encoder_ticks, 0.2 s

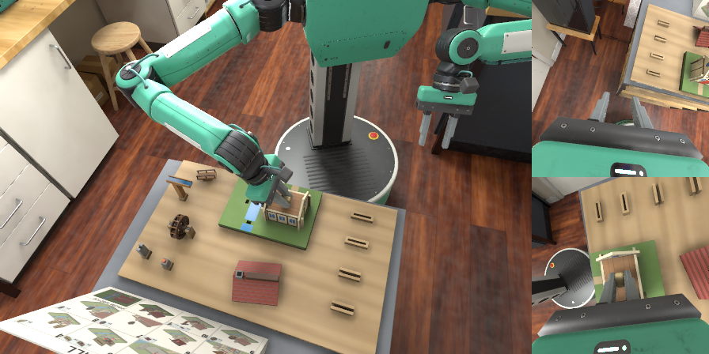R joints 64 66 -66 112 -84 72 -22, 540 -284 98, 9 44 -90, 90 -43 -12, 15. L joints 95 39 -91 133 -117 81 77, 494 77 186, 50 -18 -85, -34 -94 0, 40. Torso joints 529. Camera 987 -314 848, -57 -1 -82, 11 99 -9
2772,2804,1299,3317,1092,2866,1793,15,3131,2493,1016,3563,718,2966,2925,40,529

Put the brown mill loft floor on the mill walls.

2764,2810,1296,3331,1067,2848,1796,0,3131,2493,1016,3563,718,2966,2926,40,529
